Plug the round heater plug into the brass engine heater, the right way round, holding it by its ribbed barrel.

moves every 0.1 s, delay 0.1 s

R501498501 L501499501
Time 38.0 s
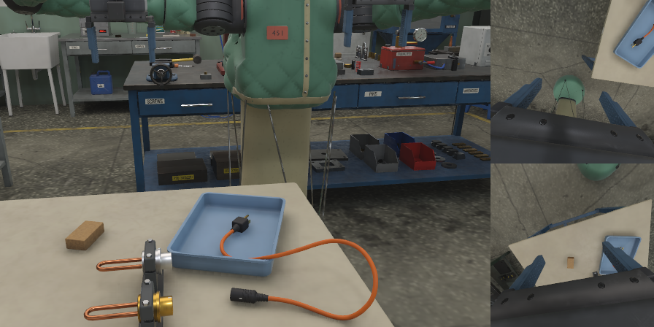C521 R436537496500600500600500509110e347500584 L571528496500600500400500490110e687490544

R505500495499508499500
R512504485498521498500
R519507475497530498500
R523508469496533497500
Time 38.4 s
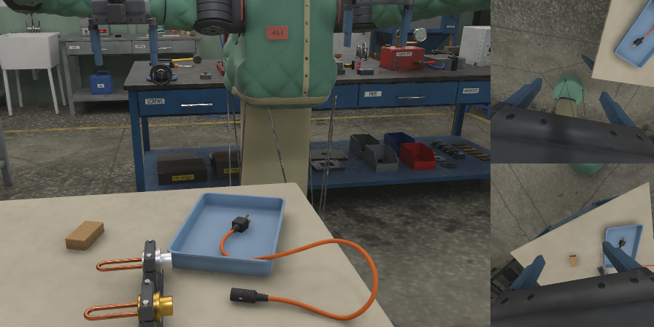C521 R439538491502600498599498488110e348500581 L571528496500600500400500490110e687490543

R524509466496534497500e516489467 L502499502
R525509465496535497500e518488465
R525508464495536496500e521490463 L501498502
R525510463495537496500e522491463
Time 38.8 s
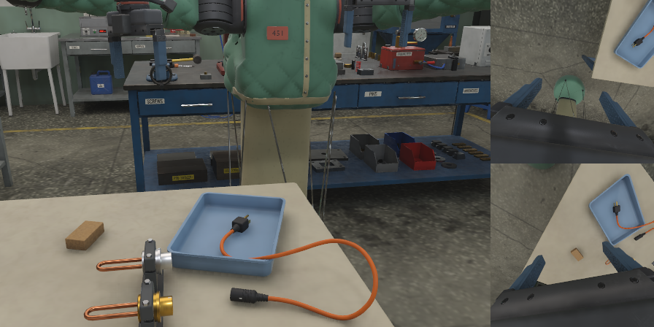C521 R450543475503600491579492439110e354495568 L571528496500600500400500490110e687490544

R525510464495537496500
R525510463495538497500
R525511463495540497500
R525512463495541496500e530495460
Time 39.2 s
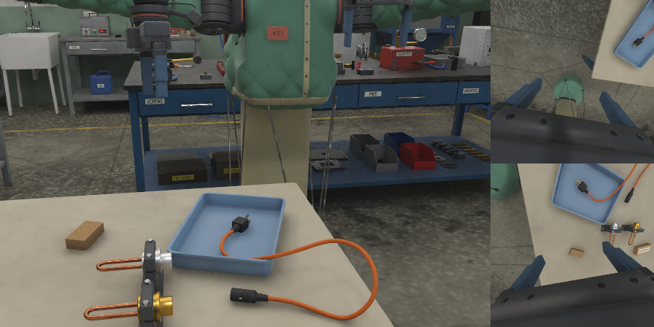C521 R460548458501599483533484407110e363492554 L571528496500600500400500490110e687490544

R524512464495541496500e532495461
R523512465495540496487e534497461
R524513464495541496500e537500460
R523512465495541497477e539500461
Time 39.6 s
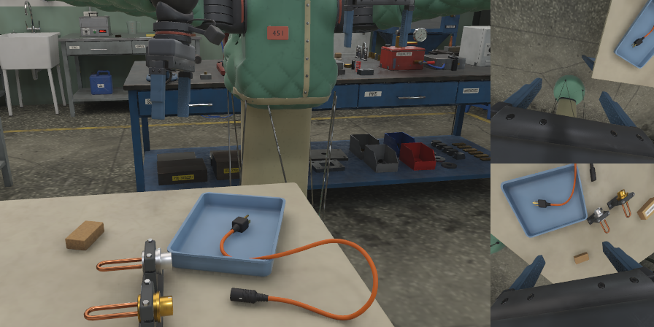C521 R470555442495598479472478406110e376490539 L571528496500600500400500490110e687490544

R523514465495542497500e542505460
R523515466494542496489e543506462
R523516466494542496500e545507463
R522517468495541497490e546511465
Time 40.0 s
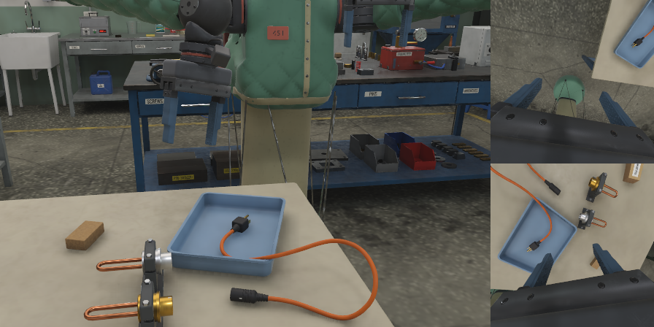C521 R480562426486597478421476444076e392490524 L571528496500600500400500490110e687490543

R522518469495541497500e548514466
R522520470495541497489e550515468
R521521470495541496500
R520522471495540496489
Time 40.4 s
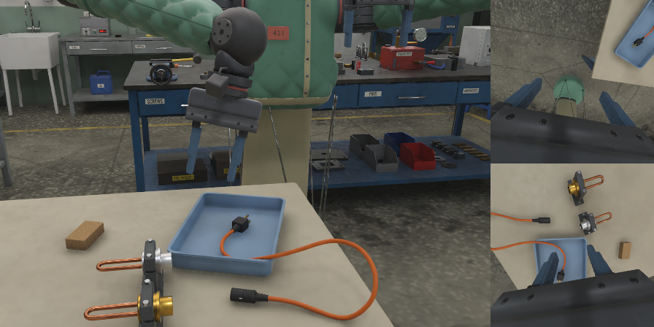C521 R490571412479596483402479503055e410493511 L571528496500600500400500490110e687490543

R520524472495539497500
R520527473495539497494
R518528476495539496500
R515526480496538496500
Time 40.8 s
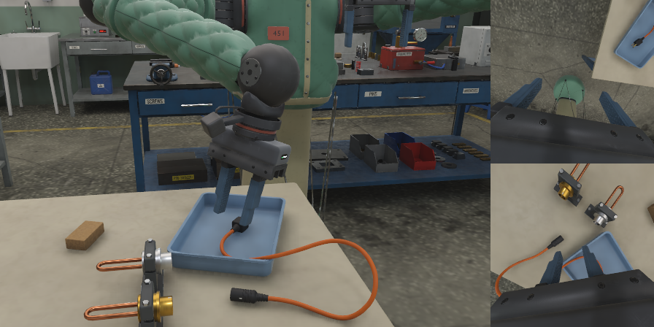C521 R499583399476597491421486560038e429502501 L571528496500600500400500490110e687490544

R512524484496537497500
R510524487495536497500 L499498502
R508522490495535497500
R506518492496534497500e537522493
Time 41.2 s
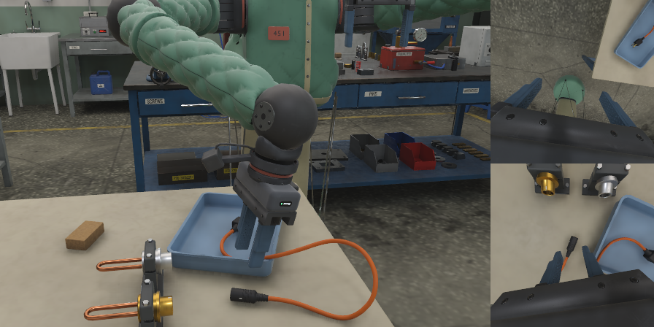C521 R504595392478597498465494593038e444512496 L572528496500600500400500490110e687490544

R505515494496534497500
R504512496496533497500
R502509499497523497500
hold
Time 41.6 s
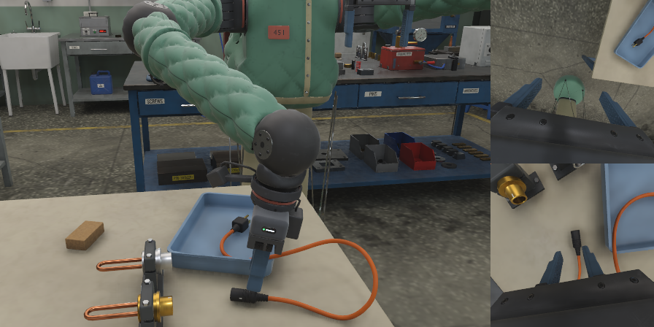C521 R507602389483598503513499599038e452518495 L572528496500600500400500490110e687489544

hold
R499498502500500500500
hold
R498500502
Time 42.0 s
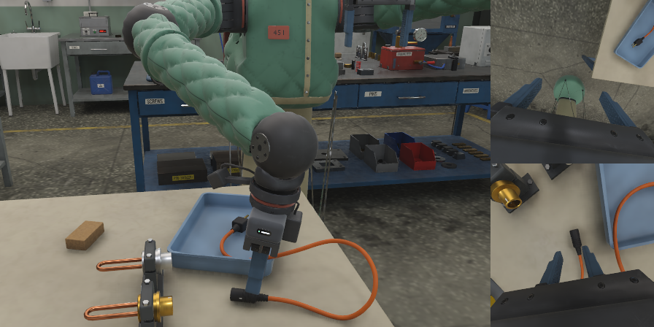C521 R507602389483599503517500599038e452519495 L571528496500600500400500490110e687489544

R494505507
R491511512500499501500
R493516509
R498517504
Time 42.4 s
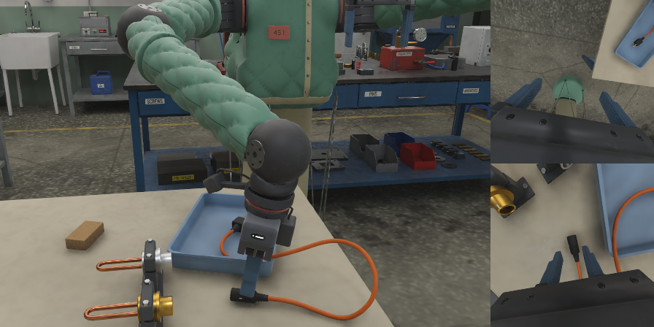C521 R505606391482598503516500599038e448519496 L571528496500600500400500490110e687489543

R499514502
R499509501
hold
hold
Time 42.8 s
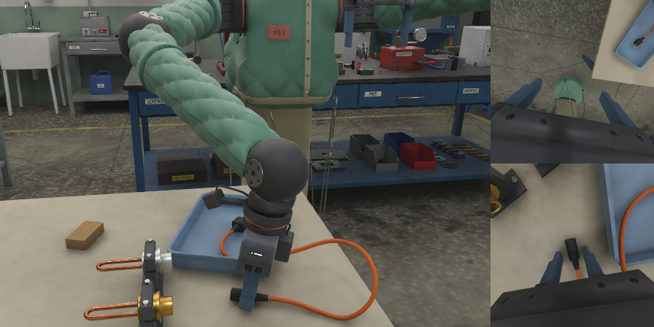C521 R504612391482598503516500599038e449523496 L571528496500600500400500490110e687489543

R500498502500500500462
hold
hold
hold
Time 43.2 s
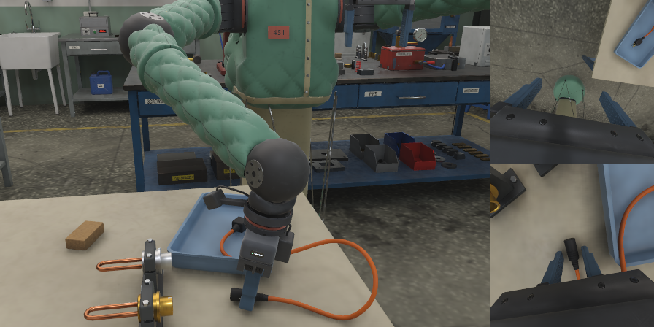C521 R504612392482598503516500599023e449523496 L571528496500600500400500490110e687489544

hold
hold
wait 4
R499497502
hold
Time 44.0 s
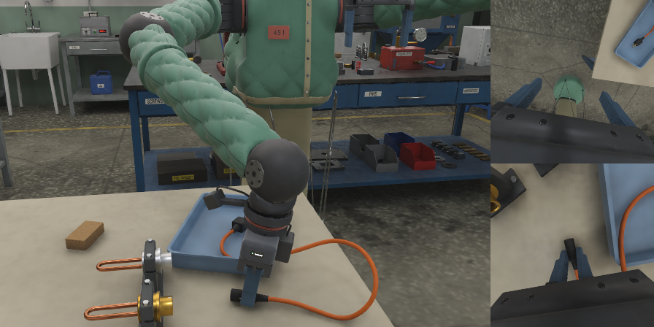C521 R504612392482598503516500599016e450523496 L571528496500600500400500490110e687489543

R499497502
hold
hold
hold
R499491501499499500500
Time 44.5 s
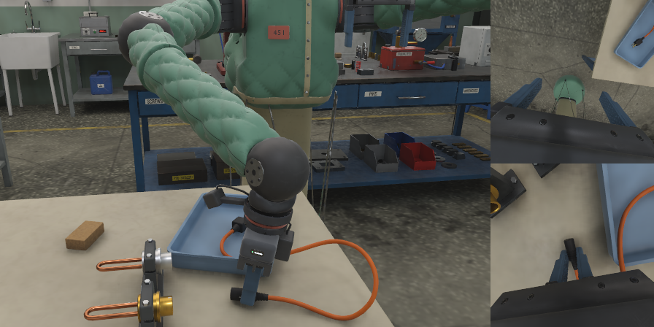C521 R504612392482598503516500599016e449523496 L571528496500600500400500490110e687489544

R498484500497498500500
R495478497493497500500
R492476492490495500500
R488481485488494499500
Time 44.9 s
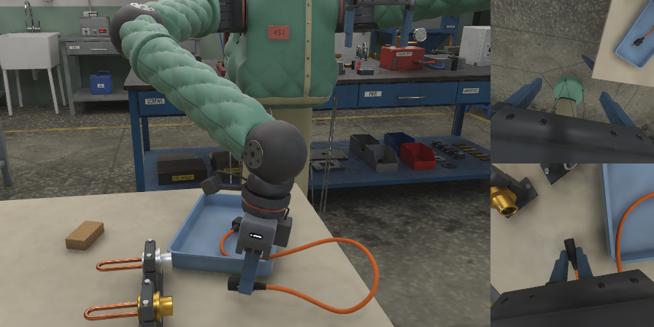C521 R503605390482598495513507599016e445519496 L572528496500600500400500490110e687489543

R484488480486494499500
R482496479485493500500
R483500481485493500500
R484501485485493500500
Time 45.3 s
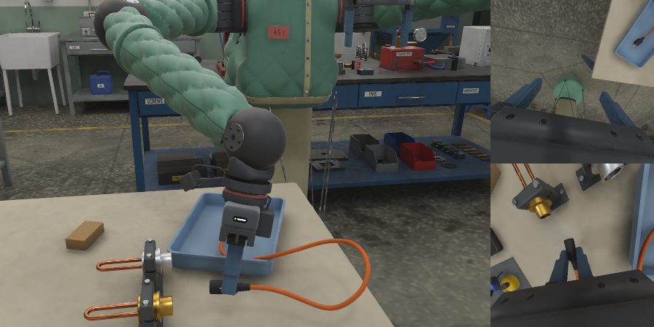C521 R496602380485594471501530595016e435515499 L571528496500600500400500490110e687489544

R483500490485493500500
R485500494485493500500
R486499496485493500500
R490499498487493499500
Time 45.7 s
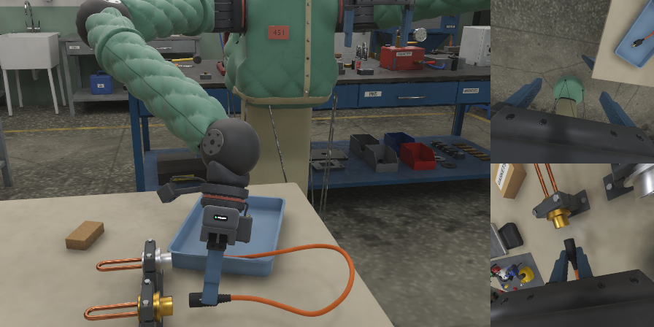C521 R490603377488587451493548587017e426515502 L571528496500600500400500490110e687489543

R493499499489494499500e492507503
R496499500493497500500e501505500
hold
hold
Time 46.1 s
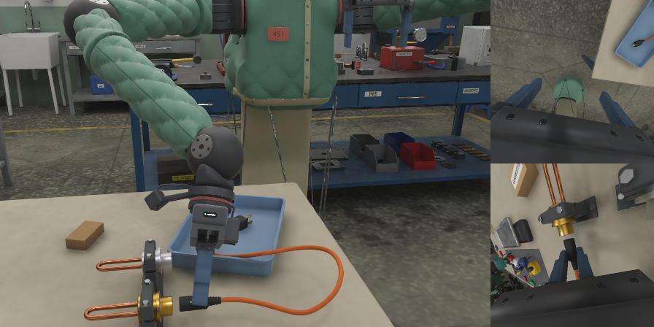C521 R487602376492579440487559579018e419515505 L571527496500600500400500490110e687490544

hold
hold
hold
hold
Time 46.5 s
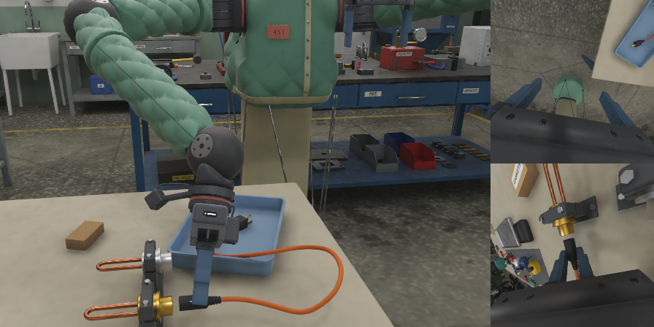C521 R487603376492579440487559580019e419515505 L571528496500600500400500490110e687489543

hold
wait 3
R500498501497499499500
R499499500496498499500
R497499500497499499500
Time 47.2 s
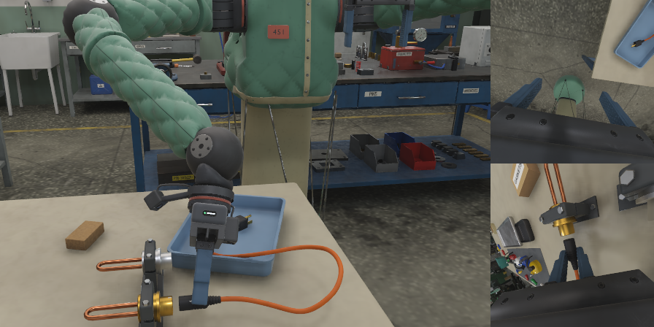C521 R487603376493578438487561578019e418515505 L571528496500600500400500490110e687489543

R496498501
R495499501
R495499500
R494498500498500501500
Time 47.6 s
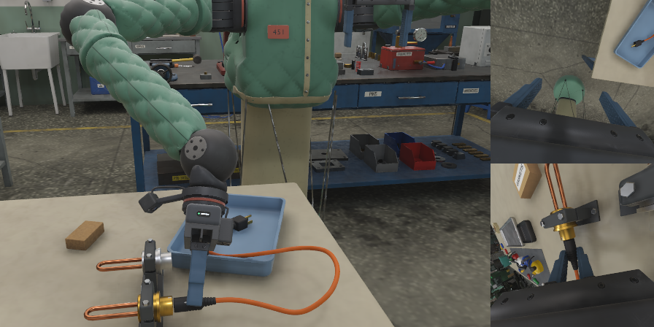C521 R485603375494577436487563577019e416516506 L571528496500600500400500490110e687489543

R493498500496500501500
R492498499494501500500
R493498499493501500500
R493498499493501500500
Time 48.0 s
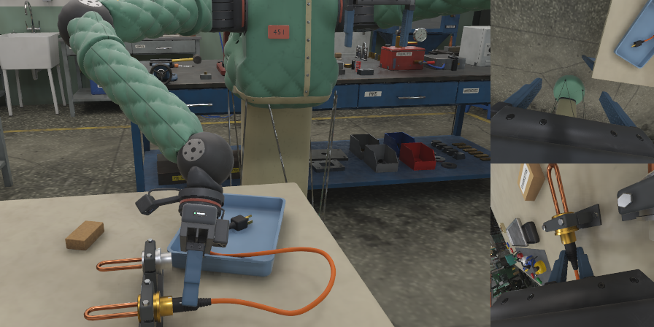C521 R484603375494572431487568572019e413517507 L572528496500600500400500490110e687489544

R493498499494501500500e504508498
Re507504497 L499499501
hold
R492498499
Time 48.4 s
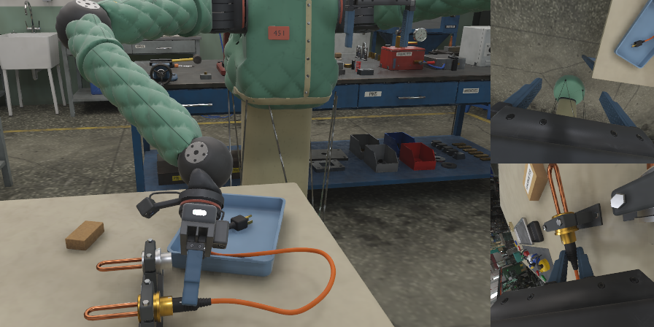C521 R484603375495569428488572569019e412518508 L572528496500600500400500490110e687490544

R493498499499501501500
hold
R497498500499500500500
R500498500499500500512
